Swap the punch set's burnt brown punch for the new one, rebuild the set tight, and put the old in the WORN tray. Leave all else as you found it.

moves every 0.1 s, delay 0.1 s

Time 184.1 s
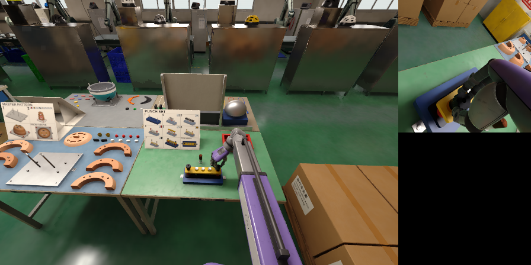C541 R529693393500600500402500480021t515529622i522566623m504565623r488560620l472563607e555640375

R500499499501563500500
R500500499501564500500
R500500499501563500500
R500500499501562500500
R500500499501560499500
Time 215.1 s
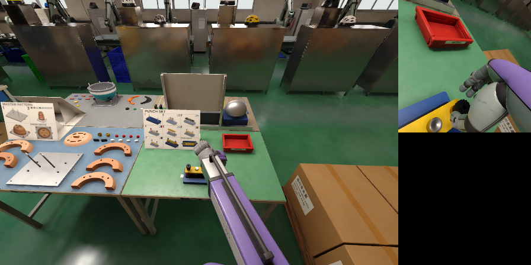C541 R525689398500600500584500554036t515522622i521573623m504572623r488574620l472575608e512636355

R464509543500466500500
R463510544500465501500
R463510543501467501500
R468508537501475501500
R476506528501483501500
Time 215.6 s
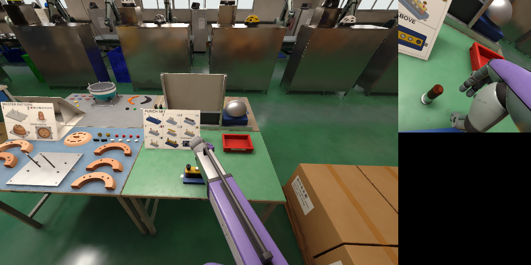C541 R508694418501600499547500588036t515522622i521573623m504574623r488574620l472575608e506639367

R486503517501491501500
R494501507
hold
R501499499
hold
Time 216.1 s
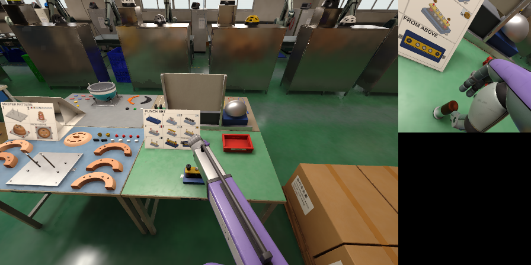C541 R503695425500600500537500593036t515522622i521573623m504574623r488574620l472575608e504641374

R501502500
R502511500
R502519500
R502523499
R501521499t500503500i500497500m500497500r500496500l500495500
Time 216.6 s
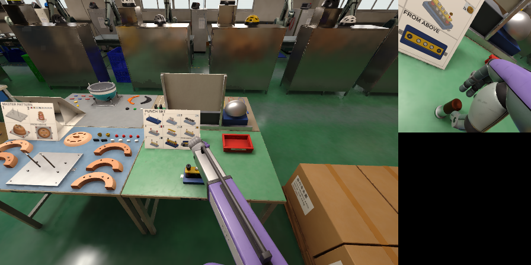C541 R503700425500600500537500593036t515522622i521573623m504574623r488574620l472575608e504645374

R501515499t500506500i500493500m500493500r500493500l500492500
R500509499t500509500i500491500m500490500r500490500l500489500
Rt500511500i500489499m500489500r500489500l501494500
R501500499t500509500i500494499m500494500r500494500l501495500
R501499499t500499500i500495499m500495500r500495500l500496500
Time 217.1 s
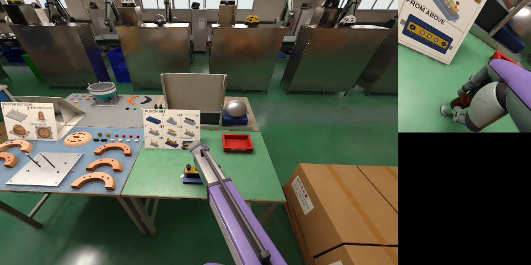C541 R503706425500600500537500593017t515531622i521563623m504563623r488562620l472564608e504651374

Rt501506497i499497499m500498498r500496500l500495500
Rt502515494i499493499m501496498
Rt503524490i499490497m501495497
Rt502521491i499489497
R501495499t502520492i499487497m500492497r500498500l500499500
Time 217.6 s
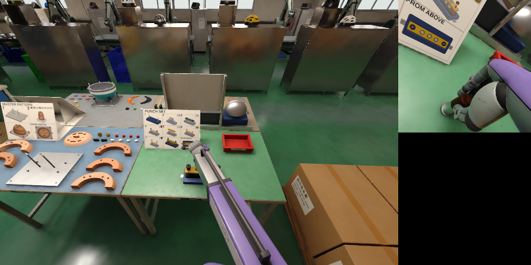C541 R503706425500600500537500593014t516534621i521562623m504563623r488558620l473559608e504651374

R501490499i499486496
R504481501
R509474504
R521470511
R533471519500499500500
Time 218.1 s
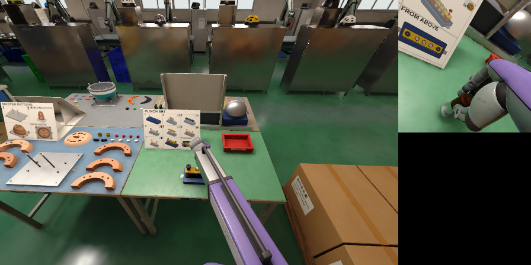C541 R505700426500600500537500593014t515534621i521562623m503562623r488556620l473558608e505646374

R544476525
R548482528
R551487528
R551490529
R552492529501499500500t501520492m501492497
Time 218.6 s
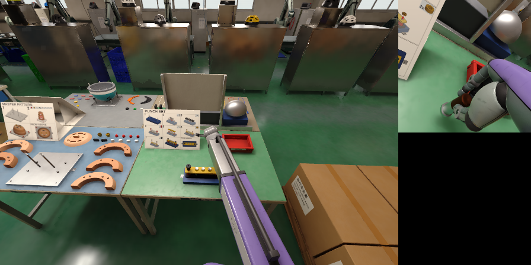C541 R526691438500600499536501593014t515533621i521562623m503562623r488556620l473558608e521638385

R552493529
R551494529
R552495529
R550497528500499500500
R549497527
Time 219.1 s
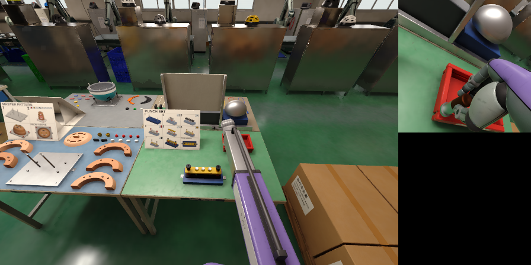C541 R550689453500600500535500594014t515534621i521562623m504562623r488556620l473558608e542636399

R541497523
R532497517
R520498510
hold
hold
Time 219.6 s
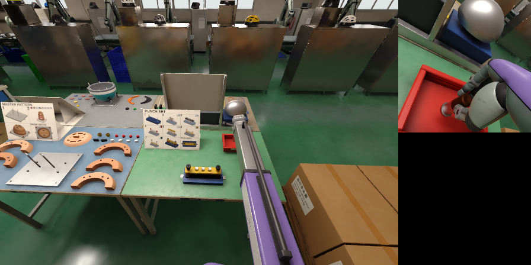C541 R565689462500600499534501594014t515534621i521562623m504562623r488556620l473558608e558636409

hold
R501507499
R501518499
R501527499t502519492m501491496
R500527499
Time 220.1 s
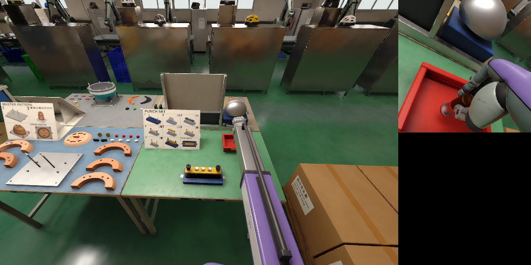C541 R565694462500600500534500594014t515534621i521562623m504562623r488556620l473558608e558639410

R500522498
R500517498
R501511499
R501508499t501515495i500491498m500493497
R501505499t500505498i500497499m500498499
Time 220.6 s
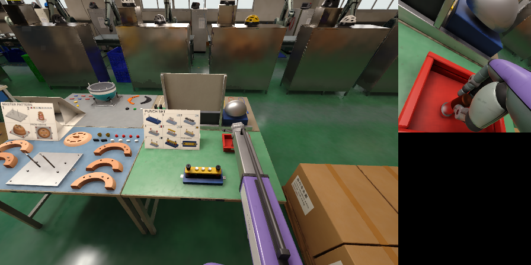C541 R565703462500600500534500594014t515533621i521562623m504562623r488556620l473558608e558648410

Rt500499500i499500500m500501500
Ri500501500r500501500l500501500
Ri500501500m500501500r500502500l500502500
Rt500500499i500502500m500501500
Rt500498500i500504500m500503500r500504500l500504500
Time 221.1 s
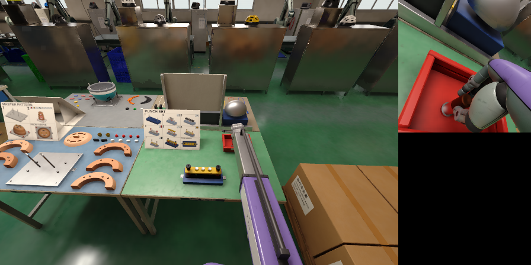C541 R565705462500600500534500594018t514531622i521564623m504564623r488557620l473560608e558650410

R501499499t500493500i500508500m500506500r500508500l500508500
Rt501489500i500510500m500508500r500513500l500514500
Rt501491500i500507500r500513500l500510500
Rt500497500i500502500l500507500
R500495499l500503500
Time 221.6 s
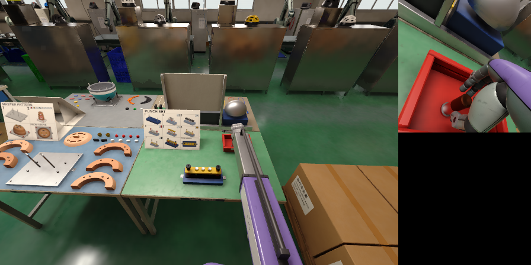C541 R565705462500600500534500594038t515521621i521574623m504573623r488572620l473573608e558650410

R500490499
R500481498t500497500i500503500m500504499r500504499l500504499
R501472496t500493500i500507500m500507499r500507499l500507499
R500465487t500490500i500510500m500510500r500510500l500510498
R499461475t500489500i500511500m500511500r500511500l500510498
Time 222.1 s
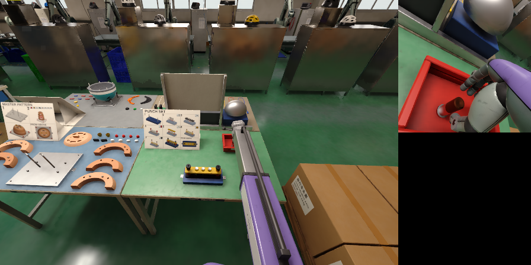C541 R565695461500600500534500594049t515516622i521579623m504579623r487580619l472581606e558642408

R497464462t500489500i500511499m500511500r500511500l500509497
R496469455t500489500i500511499m500511500r500511500l500509497
R496474452t500491500i500508499m500509500r500508500l500507497
R496476453i500505499r500505500
R497480459
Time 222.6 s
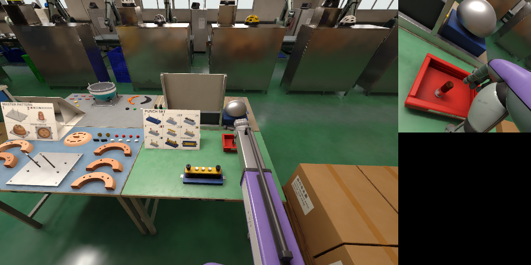C541 R564682443500600500534500594078t515501622i521594622m504594623r487594619l472594602e556631393

R498485468
R499491480
R500495491
hold
hold
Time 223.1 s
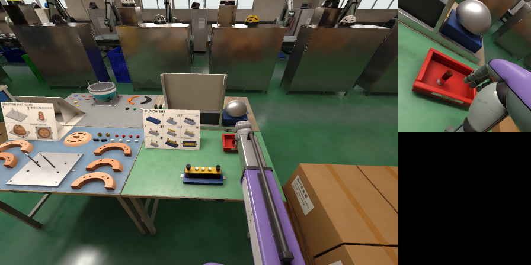C541 R563677432500600500534500594080t515500622i521595622m504595623r487595619l472594602e555626380

hold
hold
hold
hold
hold
